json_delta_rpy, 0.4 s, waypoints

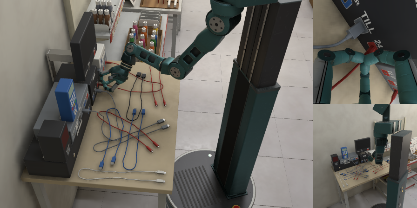R 513 -326 34, 69 -27 -67, 0 -93 37, 0, tips 0 -9 137, 5 3 133, -8 5 138. Base. Camera 655 1071 1220, -21 -69 -69, -96 28 1

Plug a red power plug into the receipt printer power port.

{"arm": {"position": {"x": 0.6, "y": -0.6, "z": 0.8}, "rotation": {"roll": -0.2, "pitch": -0.4, "yaw": 0.1}, "grip": 0.04, "thumb": {"thumb_x": 0.0, "thumb_y": 17.0, "thumb_z": -13.9}, "index": {"index_x": -12.5, "index_y": -7.0, "index_z": -12.4}, "middle": {"middle_x": 21.5, "middle_y": -12.5, "middle_z": -20.4}}, "base": {"forward": -0.2, "left": 0.0, "turn_left": 0.0}}
